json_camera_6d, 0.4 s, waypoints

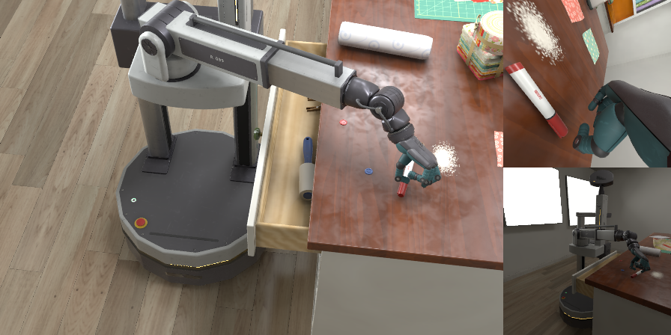R 406 49 1638, -14 92 38, 95 23 -21, 12, tips 17 26 104, 17 70 106, 6 36 87, -9 31 78, -18 32 70. Camera 2259, -2 -63 -78
{"arm": {"position": [0.406, 0.049, 1.638], "rotation": [0.274, -0.332, 0.903, 0.952, 0.227, -0.205], "gripper": 0.012, "thumb": [0.017, 0.026, 0.104], "index": [0.017, 0.070, 0.106], "middle": [0.006, 0.036, 0.087], "ring": [-0.009, 0.031, 0.078], "little": [-0.018, 0.032, 0.070]}}

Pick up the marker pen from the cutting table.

{"arm": {"position": [0.400, 0.025, 1.684], "rotation": [0.316, -0.368, 0.874, 0.939, 0.255, -0.232], "gripper": 0.012, "thumb": [0.017, 0.026, 0.104], "index": [0.017, 0.070, 0.106], "middle": [0.006, 0.036, 0.087], "ring": [-0.009, 0.031, 0.078], "little": [-0.018, 0.032, 0.071]}}
